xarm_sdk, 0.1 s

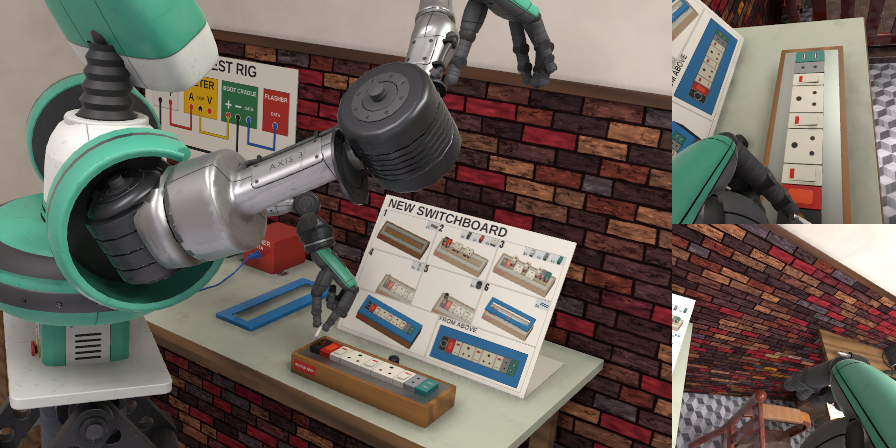R 474 -147 607, 0 0 -100, 100 0 0, 96, tips 15 -12 123, 21 106 124, 4 106 125, -13 107 122, -28 104 102. L 425 237 93, -37 -16 -92, -83 49 25, 0, tips 16 -36 124, 17 -53 126, 7 -44 68, -10 -41 60, -21 -41 55. Base. Camera -129 -1068 744, 38 87 -31, 92 -38 6
right.set_servo_cartesian([474.4, -147.4, 606.7, 179.9, -0.1, 90.0])
right.set_gripper_position(850)
right.move_thumb(14.9, -12.0, 123.1)
right.move_index(21.1, 105.7, 124.2)
right.move_middle(3.9, 106.3, 125.3)
right.move_ring(-12.5, 106.7, 121.6)
right.move_little(-28.1, 104.4, 102.2)
left.set_servo_cartesian([424.8, 236.7, 92.9, 164.5, -18.2, -115.8])
left.set_gripper_position(0)
left.move_thumb(15.6, -36.5, 124.2)
left.move_index(16.8, -53.4, 126.1)
left.move_middle(6.6, -43.9, 67.5)
left.move_ring(-10.2, -41.2, 60.4)
left.move_little(-21.2, -40.7, 54.7)
base.move(0.0, 0.0, 0.0)

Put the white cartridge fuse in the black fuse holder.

right.set_servo_cartesian([474.7, -147.4, 606.6, 180.0, -0.1, 90.0])
left.set_servo_cartesian([425.4, 236.8, 89.2, 161.9, -19.8, -115.0])
left.move_thumb(16.1, -40.7, 123.1)
left.move_index(17.5, -48.7, 124.7)
left.move_middle(6.5, -43.8, 67.1)
left.move_ring(-10.3, -41.2, 60.3)
left.move_little(-21.0, -40.3, 54.2)
